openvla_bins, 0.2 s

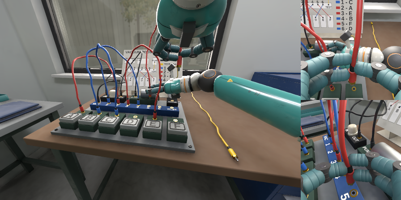R -8 -42 442, -85 8 53, 49 -27 83, 2, tips 0 -12 129, 12 4 130, -12 9 130. L 71 -113 253, 15 8 99, 98 10 -16, 3, tips 0 12 130, 12 -6 132, -12 -8 130. Base. Head 0 23. Camera 251, 0 -92 -39

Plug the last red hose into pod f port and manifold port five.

125 137 133 128 128 128 0 128 128 128 128 128 128 128 128 128 128 128 128 128 128 128 0 128 128 128 128 128 128 128 128 128 128 128 128 128 128
